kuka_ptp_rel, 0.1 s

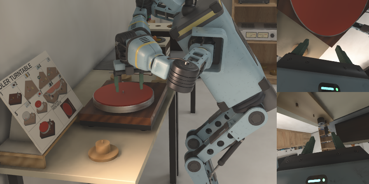R joints 139 21 -127 121 118 -102 28, 309 -235 104, -41 -69 -60, 87 -50 -2, 56. L joints 126 82 -77 128 104 -98 -24, 377 360 202, 2 -9 -100, -95 -31 1, 90. Torso joints 332. Base. Camera 101 1946 856, 14 -91 -39, -99 -13 -5

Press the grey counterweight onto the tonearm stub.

R: PTP_REL {A1 -1.30, A2 0.06, A3 -0.99, A4 -0.25, A5 -1.30, A6 0.50, A7 0.30}
L: PTP_REL {A1 0.00, A2 0.05, A3 0.01, A4 0.01, A5 0.01, A6 0.01, A7 -0.04}
